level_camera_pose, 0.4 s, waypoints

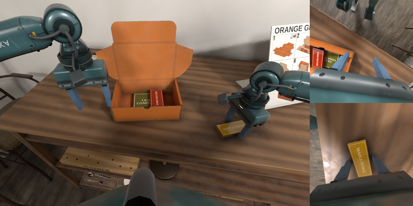R 275 428 310, -1 100 0, -23 0 97, 64. L -173 307 306, 3 100 -6, -99 2 -15, 70. Base. Head -4 45. Camera 444, 0 71 71, 100 0 0
R569607328499600500477500597064 L457577326503600494401502485070 B500500500 E500500

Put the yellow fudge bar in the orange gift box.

R569607328499600500477500597058
